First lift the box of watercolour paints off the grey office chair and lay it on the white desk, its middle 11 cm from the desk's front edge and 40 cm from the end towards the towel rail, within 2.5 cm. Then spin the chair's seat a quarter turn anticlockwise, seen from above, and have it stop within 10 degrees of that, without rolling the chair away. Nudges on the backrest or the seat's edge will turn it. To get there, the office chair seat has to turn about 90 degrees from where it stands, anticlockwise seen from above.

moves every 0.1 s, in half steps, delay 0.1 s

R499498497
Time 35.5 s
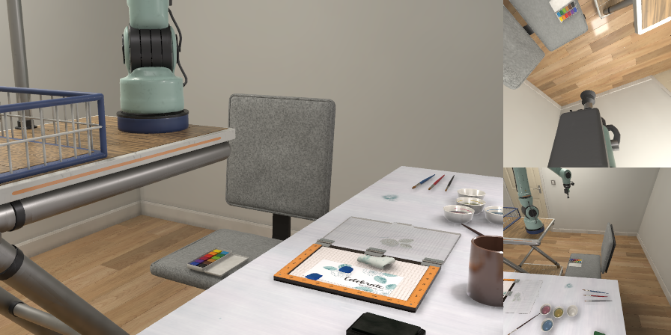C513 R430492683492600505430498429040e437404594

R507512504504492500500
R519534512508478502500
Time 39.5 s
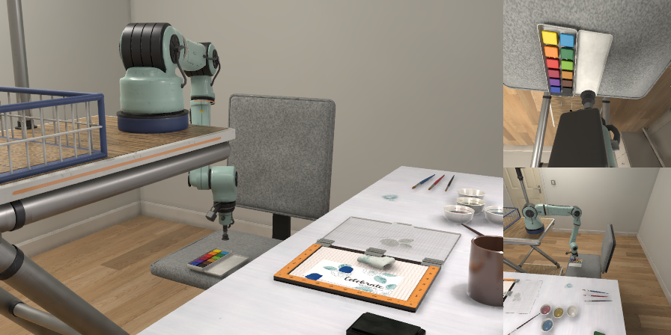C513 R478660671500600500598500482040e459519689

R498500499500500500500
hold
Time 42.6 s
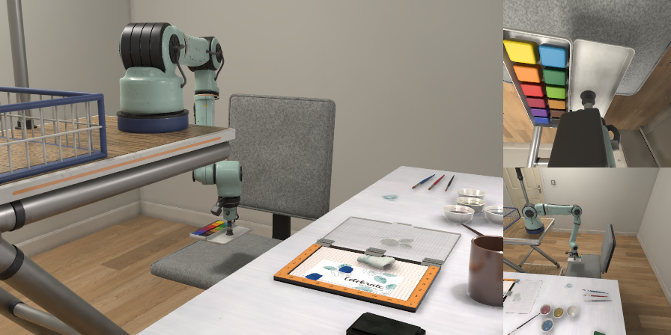C513 R481654670500600500599500483000e462514689

R555448472
R562440467
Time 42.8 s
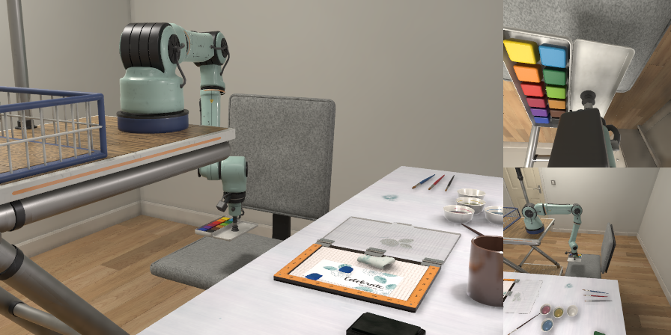C513 R487649667500600500599500483000e466511688

R568434463
R570432464
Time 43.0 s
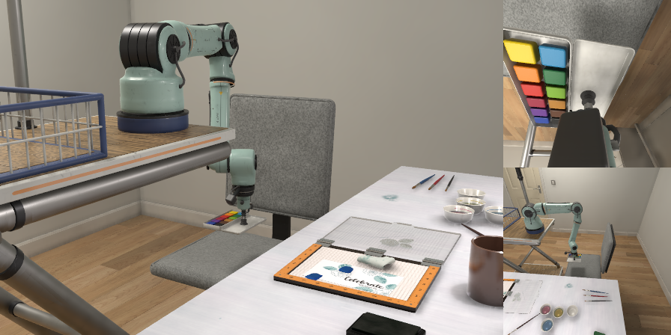C513 R494642664500600500599500483000e473504686

R570432464
R568432463
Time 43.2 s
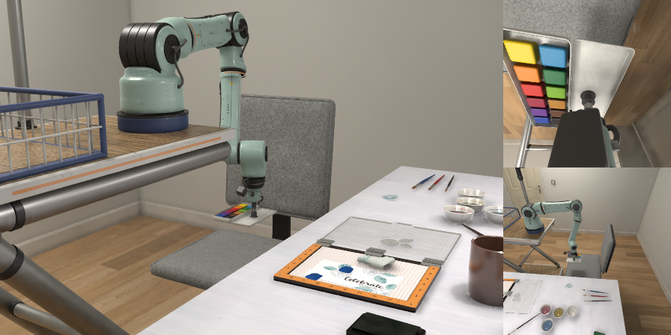C513 R502635660500600500599500483000e481497682

R568432463
R569432461
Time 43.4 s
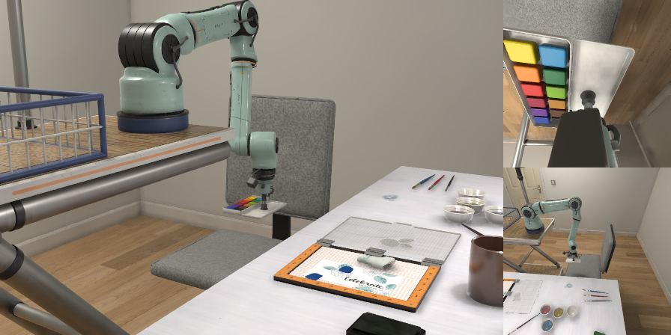C513 R510627656500600500599500483000e489489677

R571432462
R570432464
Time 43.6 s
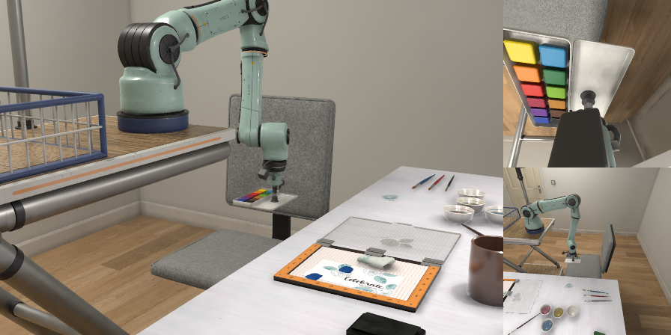C513 R518620651500600500599500483000e496481670

R570432464
R568434463
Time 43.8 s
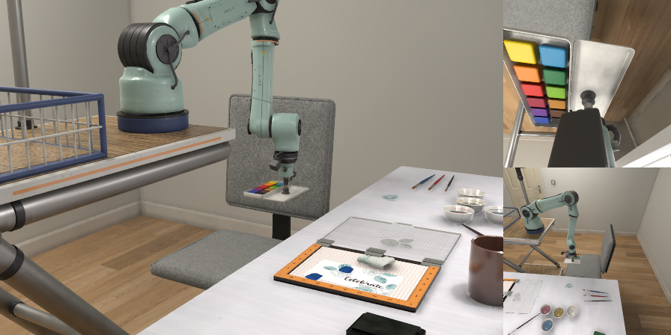C513 R526613648500600500599500483000e503473662

R572436461
R575440460
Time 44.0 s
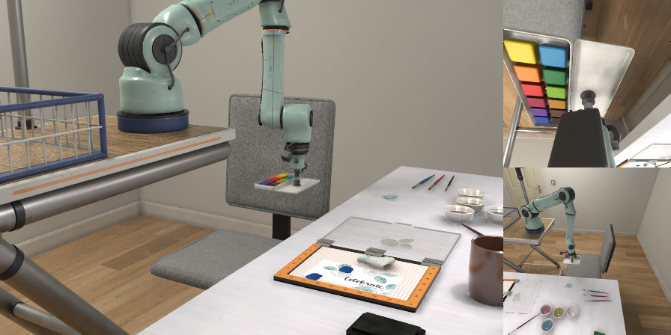C513 R533606643500600500599500483000e509466652

R576446458
R578450457
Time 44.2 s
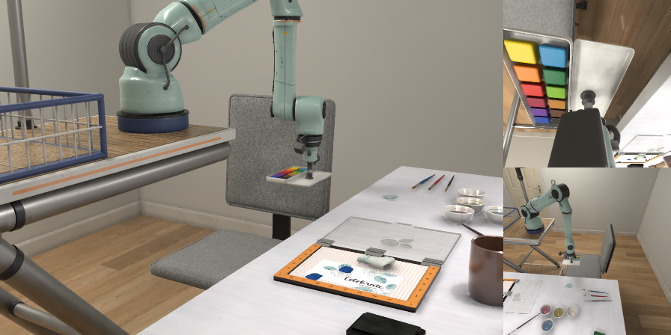C513 R542599639500600500599500483000e515460639

R582458454e549480365
R584466451
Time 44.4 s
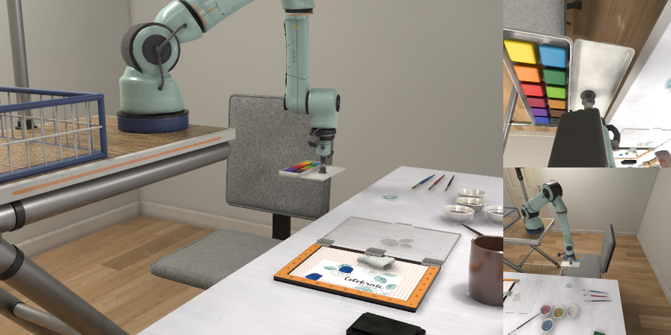C513 R551594634500600499599500483000e520456626

R586472450
R586480450
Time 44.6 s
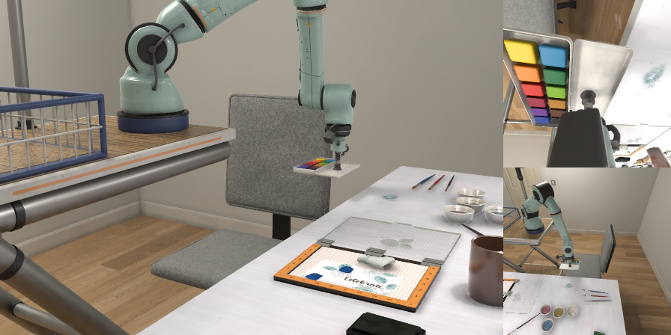C513 R561591628500600499599500483000e525455611

R586490447
R584498446
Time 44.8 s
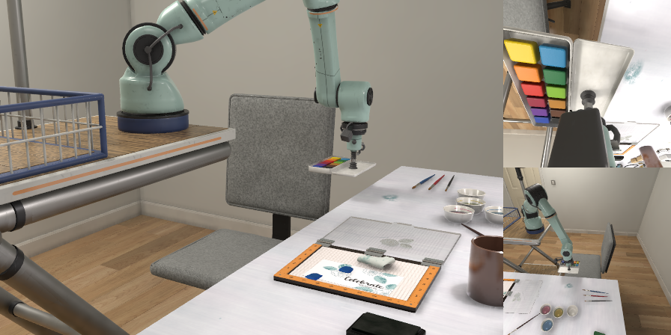C513 R570590623500600500599500483000e528457600

R583502448
R581504452
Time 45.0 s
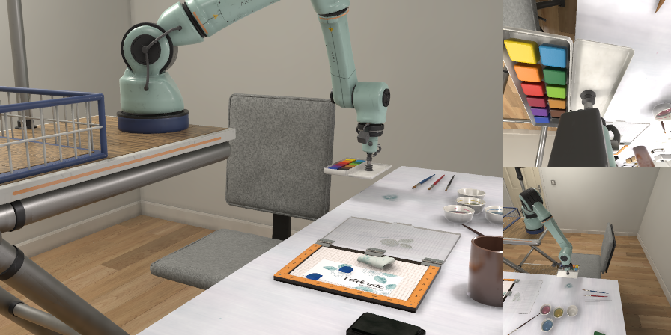C513 R580590617500600500599500483000e531461592

R575508455
R566514460e519554458
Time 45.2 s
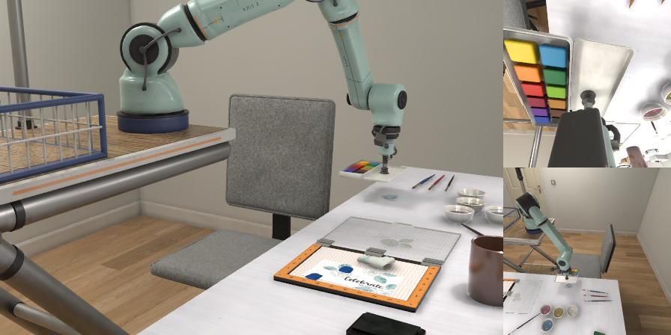C513 R589591611500600500599500483000e534467586

R554524465
R541534472
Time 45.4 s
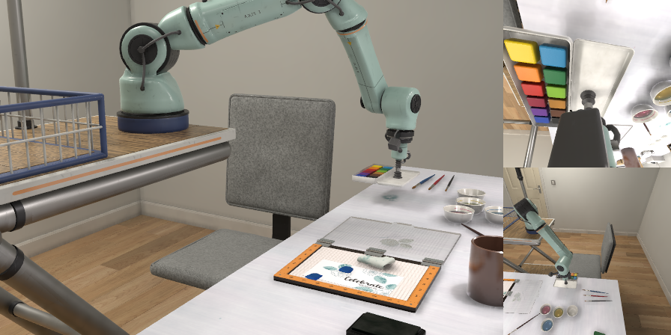C513 R596593607500600500599500483000e536473581

R526540484
R516540490
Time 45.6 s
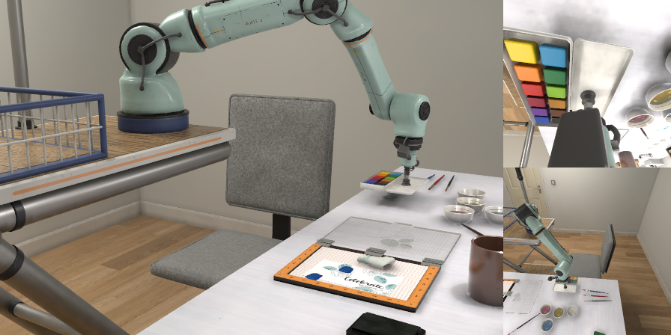C513 R600598604500600500599500483000e538479579

R506534496
R501530498
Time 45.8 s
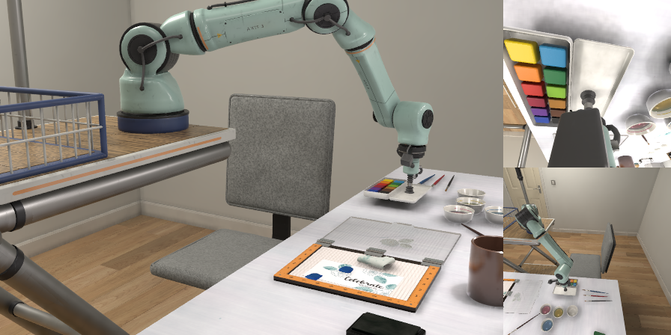C513 R602603604500600500599500483000e539484579

R498522499
R497514501
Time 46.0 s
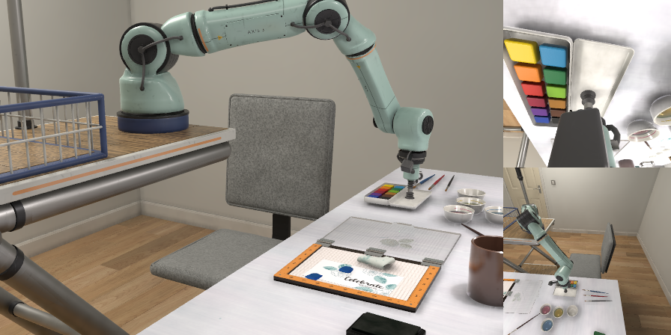C513 R602606603500600500599500483000e540487580

R497504501
hold
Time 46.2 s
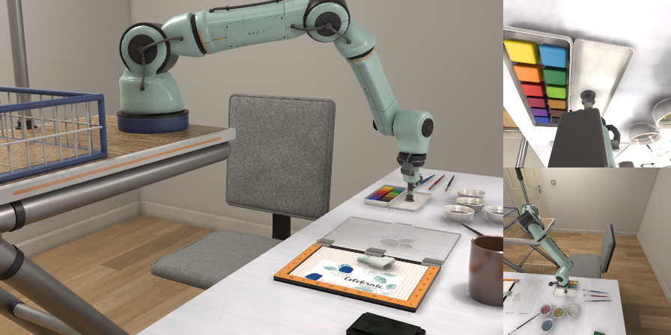C513 R602607604500600500599500483000e540489580

hold
R496502500500500500530
hold
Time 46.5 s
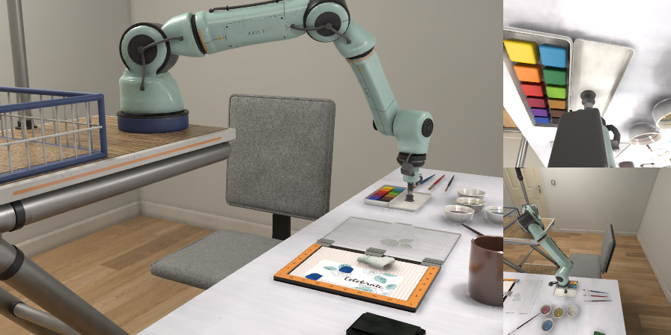C513 R602607604500600500599500483000e540489580

hold
hold
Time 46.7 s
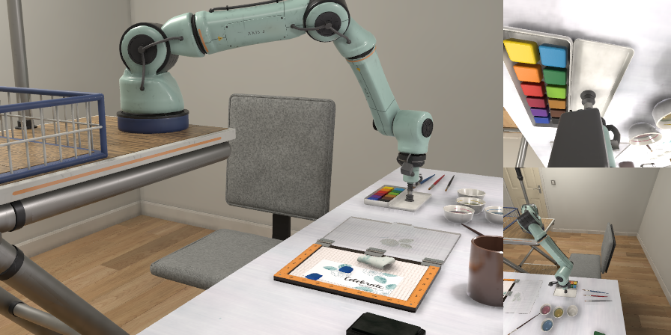C513 R602607604500600500599500483040e540489580

hold
hold
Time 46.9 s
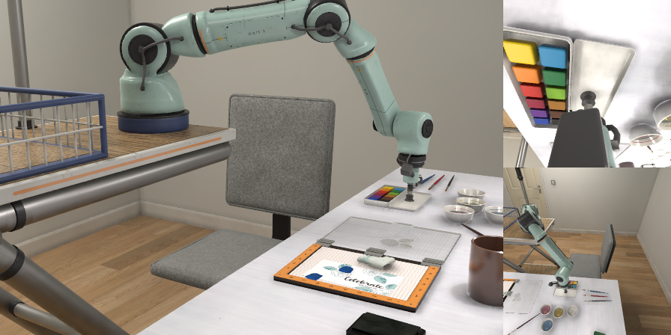C513 R602607604500600500599500483040e540489580

R498488499
R498470499
R495446504504500497500
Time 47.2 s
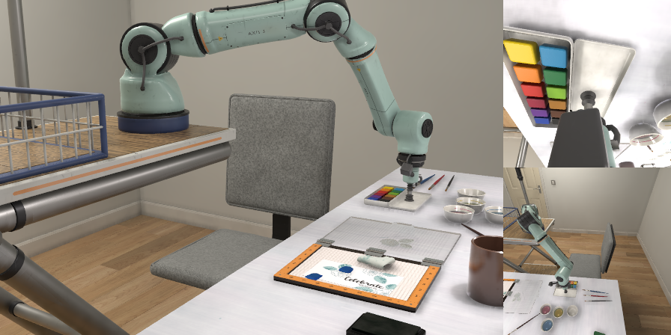C513 R602607604500600500599500483040e540488580

R491426513507502495500
R484420530513504493500
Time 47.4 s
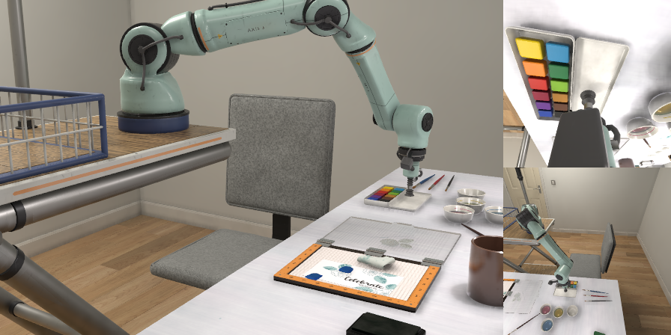C513 R602601604501600501599499483040e539483579

R475420553516506490500e474426493
R464430569519506489500e475430505
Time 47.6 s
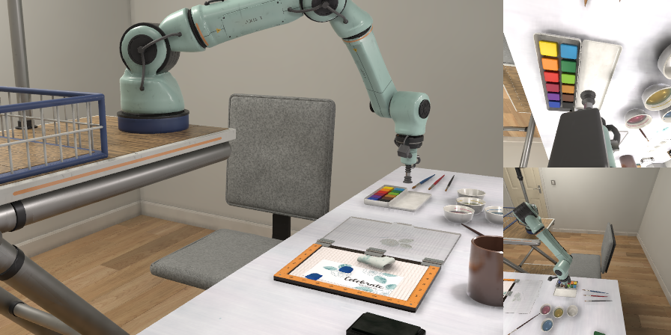C513 R600593607504600505598497482040e537475579

R459446580521504490500
R457460588520504492500
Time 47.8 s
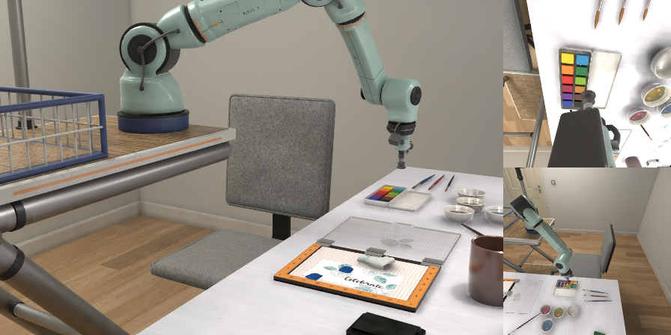C513 R597585615508599512598495479040e534467579

R455470592518506491500
R455478596518506491500
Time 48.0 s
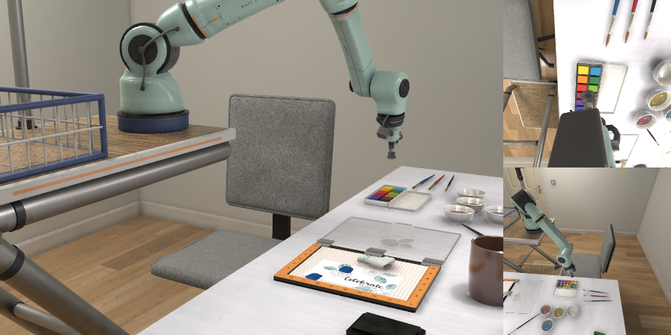C513 R592581625511597519597493477040e531462583

R453480595520504492500
R453482593520504492500
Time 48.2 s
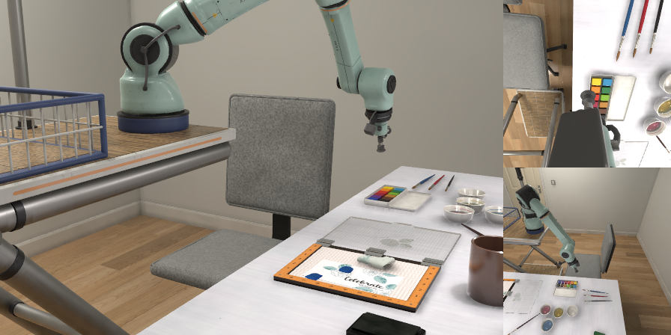C513 R587579635515595526596492474040e529457591

R454482593520504492500
R454480593518504491500
